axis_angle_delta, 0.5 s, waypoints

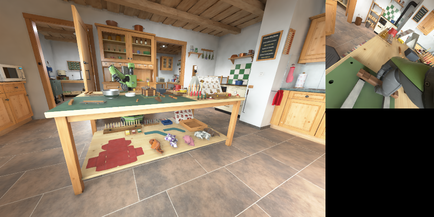R 487 -368 800, 1 3 -100, 37 93 3, 15, tips 15 32 124, 24 61 125, 6 62 125, -10 43 55. Base. Camera 2132 -1092 988, -70 66 -27, 68 73 2

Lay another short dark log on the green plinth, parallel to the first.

position: 0.0 0.0 -0.8; rotation: -0.48 0.61 -0.64 0.9; gripper: 0.0; thumb: 0.1 1.7 -0.6; index: -0.1 -0.7 -0.2; middle: -0.1 -0.7 -0.3; ring: 0.0 0.0 0.0
base: 0.0 0.0 0.0
